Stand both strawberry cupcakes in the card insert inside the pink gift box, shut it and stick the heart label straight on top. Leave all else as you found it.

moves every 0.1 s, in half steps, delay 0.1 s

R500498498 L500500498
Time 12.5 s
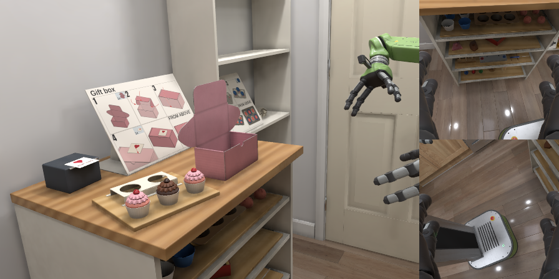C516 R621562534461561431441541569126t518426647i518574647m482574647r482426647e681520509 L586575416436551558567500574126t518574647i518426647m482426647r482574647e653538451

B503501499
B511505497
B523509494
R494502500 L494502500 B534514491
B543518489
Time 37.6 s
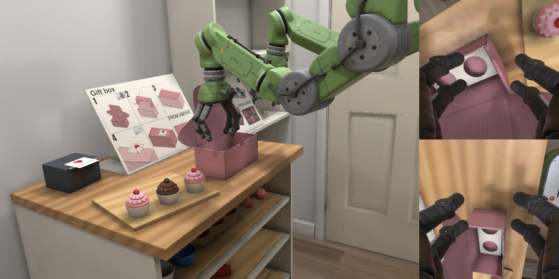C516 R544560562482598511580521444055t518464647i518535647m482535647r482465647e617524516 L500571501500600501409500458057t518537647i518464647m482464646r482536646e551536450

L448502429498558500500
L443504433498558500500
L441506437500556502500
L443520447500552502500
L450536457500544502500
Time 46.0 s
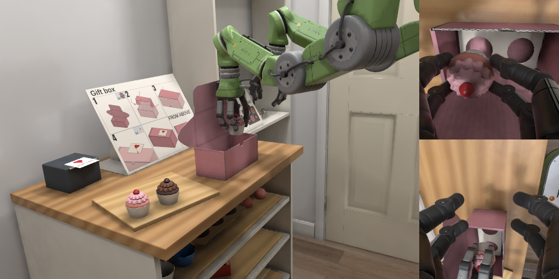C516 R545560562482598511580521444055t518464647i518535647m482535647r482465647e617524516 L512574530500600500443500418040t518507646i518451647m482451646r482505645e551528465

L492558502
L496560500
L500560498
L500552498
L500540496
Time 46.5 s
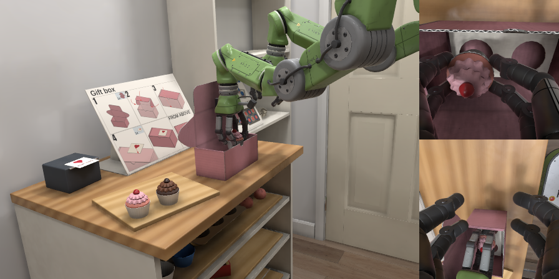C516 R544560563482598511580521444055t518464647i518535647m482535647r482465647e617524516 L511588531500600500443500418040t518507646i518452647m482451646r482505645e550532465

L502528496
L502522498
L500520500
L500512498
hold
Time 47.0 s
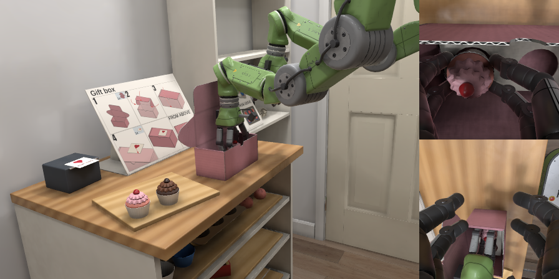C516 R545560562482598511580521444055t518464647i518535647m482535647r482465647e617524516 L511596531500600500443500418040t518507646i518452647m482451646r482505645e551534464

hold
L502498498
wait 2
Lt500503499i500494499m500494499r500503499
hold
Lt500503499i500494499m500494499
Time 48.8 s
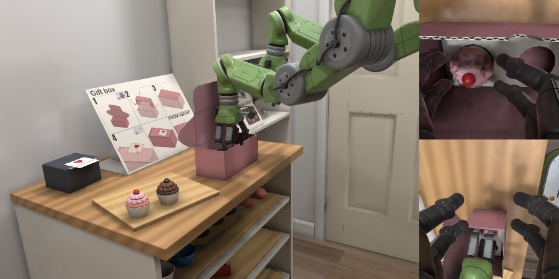C516 R544560562482598511580521444055t518464647i518535647m482535647r482465647e617524516 L511592531499600501443500418056t519515647i518443647m482443647r482514646e551533464

L495406474500506500500
L484416451498516498500
L470446422498526498500
L459478400498534498500
L454498388498538500500
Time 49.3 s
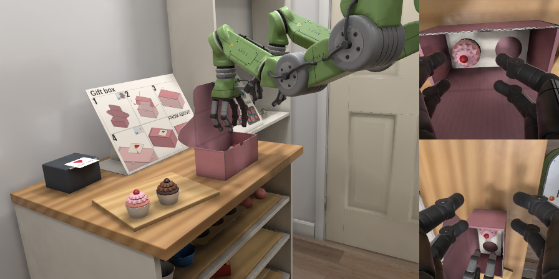C516 R545560563482598511580521444055t518464647i518535647m482535647r482465647e617524516 L508572522500600501435500424056t519515647i518443647m482443646r482514646e550528460

L450500385498540500500
Re498502500 L450500387498540500500e501502450
L447500391498540500500
L443502393498540500500
L439502395498542500500
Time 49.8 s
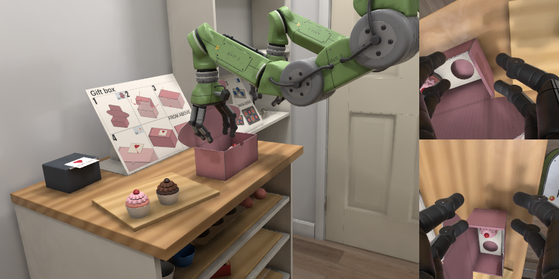C516 R544560562482598511580521444055t518464647i518535647m482535647r482465647e617524516 L495571494500600501413501451056t519515647i518443647m482443646r482514646e551531446

L433500398498542502500
L431500400498544502500
L429502404498544502500
L425502406498544502500
L423500408498544502500
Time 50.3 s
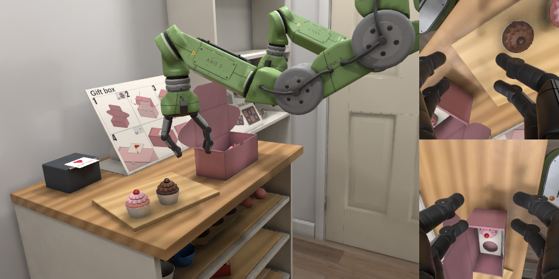C516 R544560562482598511580521444055t518464647i518535647m482535647r482465647e617524516 L477572469501600500401501487056t519515647i518443647m482443646r482514646e544533439

L424502412500542502500
L432520422500538502500
L443536439498530502500
L464544466498518502500
L485542489
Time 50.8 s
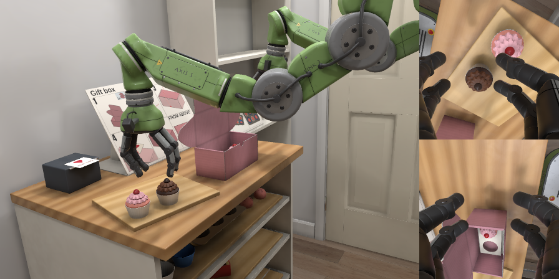C516 R544560562482598511580521444055t518464647i518535647m482535647r482465647e617524516 L458576448501600500402501522056t519515647i518443647m482443646r482514646e531535435

L498526500
L504508502
hold
hold
hold
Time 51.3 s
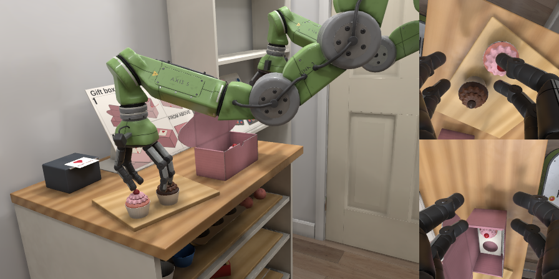C516 R544560562482598511580521444055t518464647i518535647m482535647r482465647e617524516 L456582447500600500403500525056t519515647i518443647m482443646r482514646e530536434

hold
L502498502
L504498504
L504498502
hold
hold
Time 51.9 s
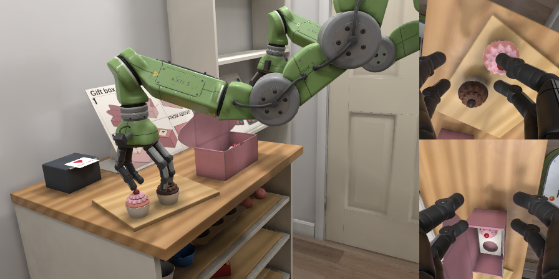C516 R544560562482598511580521444055t518464647i518535647m482535647r482465647e617524516 L456582447500600500403500525056t519515647i518443647m482443646r482514646e531536434

Lt500513500i500514501m500514501r500508500
Lt500520503r500513503
Lt500521503i500514501m500514501r500513503
Lt500521501i500513500m500513500r500514502
Lt500520499i500512500m500512500r500514502
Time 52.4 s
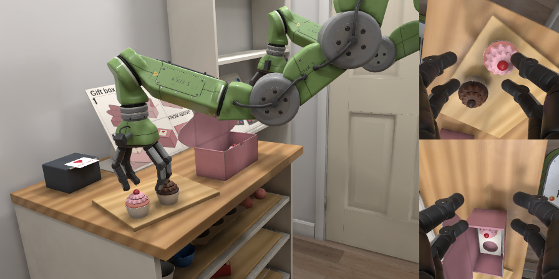C516 R544560562482598511580521444055t518464647i518535647m482535647r482465647e617524516 L456582447500600500403500525062t519535650i518456648m482456647r482526649e531536434

Lt500518498i500512500m500511500r500513501
Lt500514498i500511500m500510500r500513500
Li500510500m500510500r500511499
Li500510500m500510500r500510499
Li500510499m500510499r500510498
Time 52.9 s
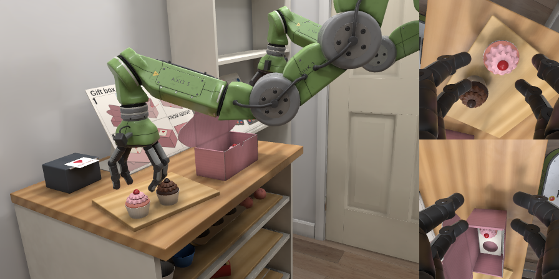C516 R544560562482598511580521444055t518464647i518535647m482535647r482465647e617524516 L456582447500600500403500525068t519557647i518473648m482472648r482544649e531536434

Li500508499m500509499r500510498
Lm500506499r500509498
L502502500t500502500r500504499
L504520500r500504499
L504538500500502500500
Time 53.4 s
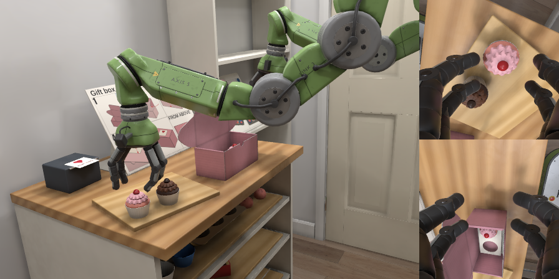C516 R544560562482598511580521444055t518464647i518535647m482535647r482465647e617524516 L456583447500600500403500525061t519559647i518482647m482482647r482555647e531537434

L504544500
L502540500
L502538500
L502532500
L504518498
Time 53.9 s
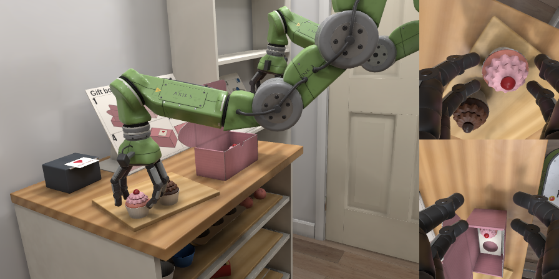C516 R544560562482598511580521444055t518464647i518535647m482535647r482465647e617524516 L456594447500600499403501525062t519559647i518482647m482482647r482557647e532539434

L504506498
L502498500
hold
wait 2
Lt500492501i500502501m500502501r500494501
hold
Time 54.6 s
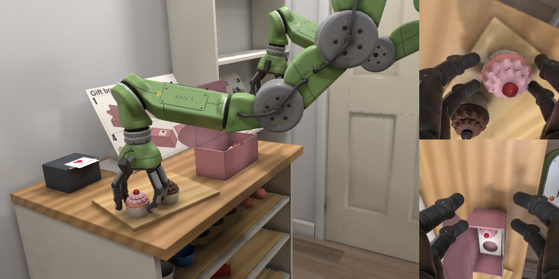C516 R544560562482598511580521444055t518464647i518535647m482535647r482465647e617524516 L456596447500600500403500525061t519559647i518482647m482482647r482557647e532540434

Li500503501m500503501r500494501
Lt500495499i500504499m500504499r500496500
Li500505499m500504499r500497500
Lt500496499i500505499m500504499r500497500
Lt500496500m500504500
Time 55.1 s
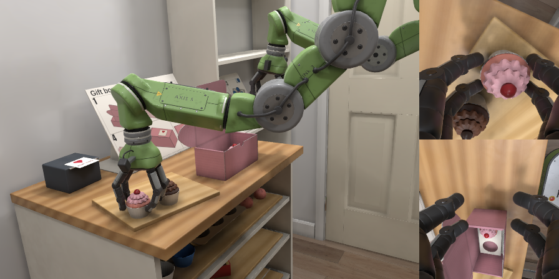C516 R544560562482598511580521444055t518464647i518535647m482535647r482465647e617524516 L456596447500600500403500525047t519549647i518487647m482487647r482550647e532540434

Lt500497500i500504499r500498500
Lt500497500i500505499m500504500
Lt499496499i500505498m500505498
Lt499495499i500505498m500506498
Lt499494499i500506498m500506498
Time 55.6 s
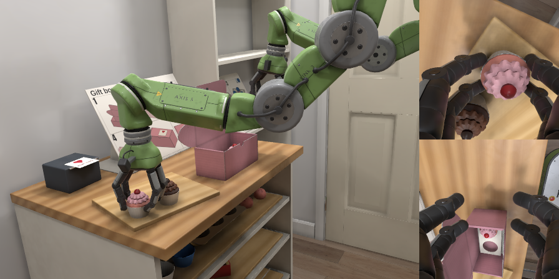C516 R544560562482598511580521444055t518464647i518535647m482535647r482465647e617524516 L456596447500600500403500525041t518547646i518490647m482490647r482549648e532540434

L502494500m500506498r500499499
L502472500t500494500r500500499
L502444500t501495501i500506498
L502416500
L506404502502498500500
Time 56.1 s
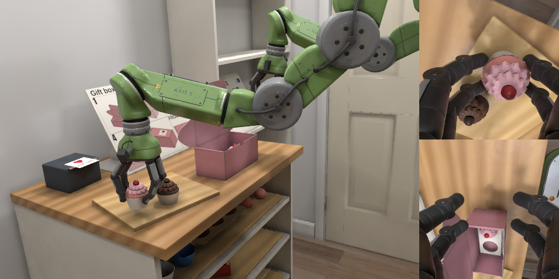C516 R544560562482598511580521444055t518464647i518535647m482535647r482465647e617524516 L456589447500600500403500525038t518546646i518492646m482492646r482549647e532539434

L523410521502486500500
L542428542500474498500
L559458565500462498500
L568484578500454498500
L574498584500450498500
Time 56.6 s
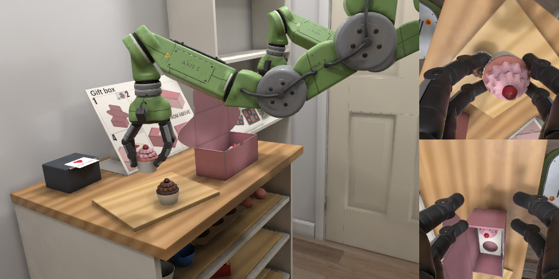C516 R544560562482598511580521444055t518464647i518535647m482535647r482465647e617524516 L465571457499600500400499505037t519545647i518492646m482493646r482550647e535533437

L574500584500450498500
L572500584502450498500
L568500586502452498500
L564502589502454498500
L562502589500456500500
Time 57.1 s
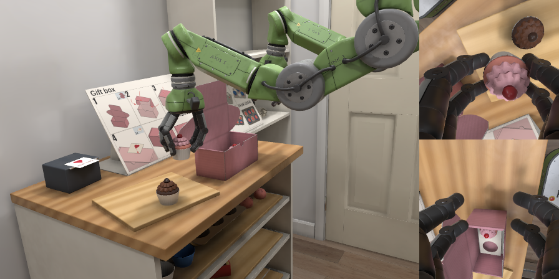C516 R544560562482598511580521444055t518464647i518535647m482535647r482465647e617524516 L483571479499600500407500462036t519545647i518493646m482493646r482550647e547531441

L559502591500458500500
L555502593502460498500
Re498502500 L551502595502464498500e504476534
L549502597502466500500
L545502594502466500500
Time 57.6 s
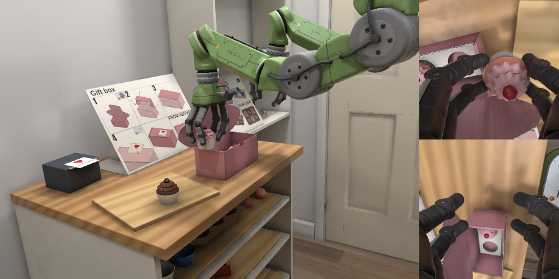C516 R544560562482598511580521444055t518464647i518535647m482535647r482465647e617524516 L497572503500600499426499432036t519544647i518493646m482493646r482550647e551527448

L542504588502468500500
L533502570502476500500
L526502549502484500500
L515498525502492500500
L506498506t499502499i500501499m500501499r500495500
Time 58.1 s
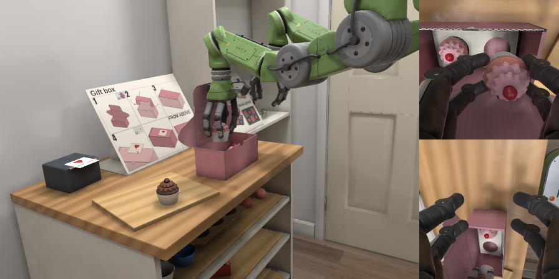C516 R544560563482598511580521444055t518464647i518535647m482535647r482465647e617524516 L506573521499600500443499418036t519544647i518493646m482493646r482550647e550523458

Lt499504499i500502499r500494500
Lt498504499i500503498m500502499
Lt499503499i500504498r500494500
Lt500499500i500505498m500504499r500494500
L500498498i500504499
